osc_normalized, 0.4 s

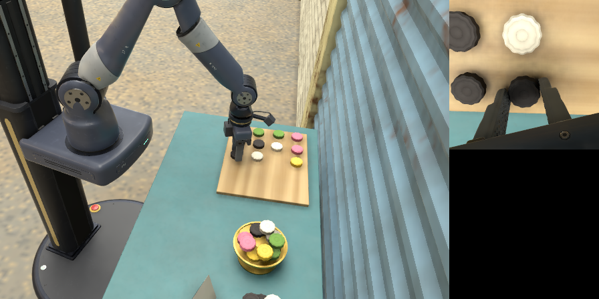R 451 167 29, -1 0 -100, 53 -85 0, 38. Base. Camera 699 -669 792, -25 71 -65, 93 37 5

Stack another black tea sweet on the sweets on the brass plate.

[0.027, -0.058, 0.076, 0.002, -0.001, 0.008, 0.38, 0.000, 0.000, 0.000]
